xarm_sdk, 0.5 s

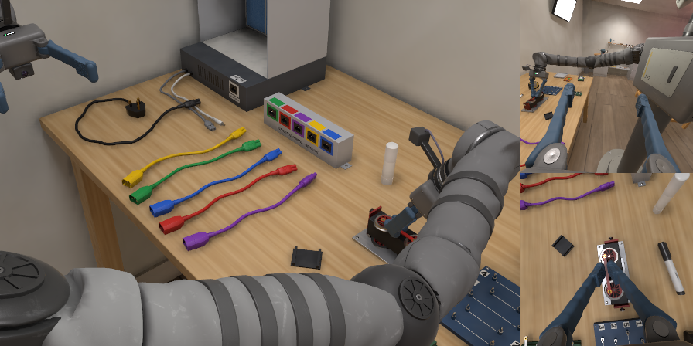R 695 -307 77, 13 48 -87, 97 -26 0, 4. L 379 147 352, -29 -96 -7, -96 29 -2, 124. Camera -52 -549 756, 65 47 -60, 58 -81 -1
right.set_servo_cartesian([694.6, -307.0, 77.4, -179.7, -30.1, 74.7])
right.set_gripper_position(30)
left.set_servo_cartesian([379.3, 146.7, 352.3, -160.7, -85.8, -126.1])
left.set_gripper_position(850)

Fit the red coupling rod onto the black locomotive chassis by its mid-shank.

right.set_servo_cartesian([694.6, -307.1, 71.0, -179.8, -30.0, 74.7])
right.set_gripper_position(194)
left.set_servo_cartesian([379.3, 146.6, 352.3, -160.8, -85.8, -126.1])
